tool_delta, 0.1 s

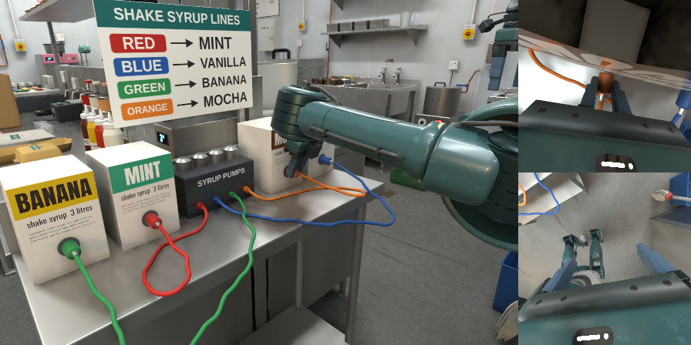R 590 84 819, 0 100 0, 85 0 52, 110. L 96 330 910, -25 93 27, 73 0 68, 24. Base. Camera 390, -1 34 94, 100 2 0

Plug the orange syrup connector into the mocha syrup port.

R502500501500500500500 L511500505499502500476
